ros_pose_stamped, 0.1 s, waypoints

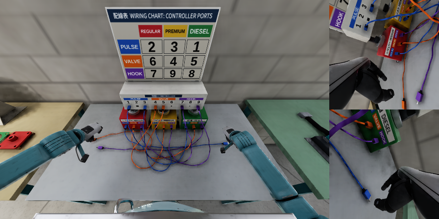R 449 -386 64, 3 -43 -90, 100 7 0, 16, tips 15 25 124, 15 69 125, 7 43 74. L 425 365 149, 24 36 -90, -91 40 -8, 16, tips 16 -25 124, 15 -69 125, 6 -43 74. Base. Head 0 46. Camera 119 0 663, 69 0 -72, 0 -100 0
right_pose: {position: {x: 0.4491, y: -0.3860, z: 0.0644}, orientation: {x: 0.667, y: 0.712, z: -0.149, w: 0.161}}
right_gripper: {position: 0.0158}
right_thumb: {thumb_x: 0.0155, thumb_y: 0.0253, thumb_z: 0.1240}
right_index: {index_x: 0.0153, index_y: 0.0687, index_z: 0.1253}
right_middle: {middle_x: 0.0066, middle_y: 0.0434, middle_z: 0.0742}
left_pose: {position: {x: 0.4246, y: 0.3648, z: 0.1494}, orientation: {x: -0.541, y: 0.812, z: 0.087, w: 0.203}}
left_gripper: {position: 0.0158}
left_thumb: {thumb_x: 0.0157, thumb_y: -0.0252, thumb_z: 0.1241}
left_index: {index_x: 0.0153, index_y: -0.0688, index_z: 0.1251}
left_middle: {middle_x: 0.0064, middle_y: -0.0431, middle_z: 0.0742}
base: {forward: 0.0000, left: 0.0000, turn_left: 0.000}
head: {pan: 0.000, tilt: 0.803}

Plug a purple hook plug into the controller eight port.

right_pose: {position: {x: 0.4481, y: -0.3859, z: 0.0654}, orientation: {x: 0.663, y: 0.716, z: -0.147, w: 0.162}}
right_gripper: {position: 0.0154}
right_thumb: {thumb_x: 0.0158, thumb_y: 0.0252, thumb_z: 0.1237}
right_index: {index_x: 0.0153, index_y: 0.0694, index_z: 0.1253}
right_middle: {middle_x: 0.0065, middle_y: 0.0436, middle_z: 0.0737}
left_pose: {position: {x: 0.4264, y: 0.3706, z: 0.1262}, orientation: {x: -0.575, y: 0.787, z: 0.108, w: 0.194}}
left_gripper: {position: 0.0160}
left_thumb: {thumb_x: 0.0162, thumb_y: -0.0260, thumb_z: 0.1243}
left_index: {index_x: 0.0151, index_y: -0.0687, index_z: 0.1249}
left_middle: {middle_x: 0.0063, middle_y: -0.0432, middle_z: 0.0739}
base: {forward: 0.0000, left: 0.0001, turn_left: 0.000}
